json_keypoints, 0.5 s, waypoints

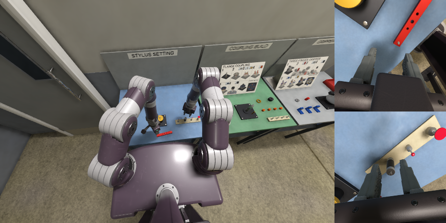R 445 -226 964, -1 0 -100, -48 -88 0, 36. L 334 52 955, 0 0 -100, -89 -46 0, 52. Base. Camera 10 -9 1790, 50 -5 -86, -11 -99 0
{"right": {"points": [445.3, -226.4, 1084.3, 458.2, -201.5, 964.2, 431.0, -250.9, 964.3]}, "left": {"points": [334.3, 51.7, 1075.2, 302.2, 35.7, 955.2, 366.0, 68.9, 955.3]}, "base": [0.0, 0.0, 0.000]}

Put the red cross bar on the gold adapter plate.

{"right": {"points": [445.7, -226.6, 1084.2, 458.4, -201.8, 964.1, 431.2, -251.2, 964.3]}, "left": {"points": [323.3, -15.8, 1039.4, 291.3, -20.8, 919.5, 354.4, -10.2, 919.4]}, "base": [-0.1, 0.0, 0.000]}
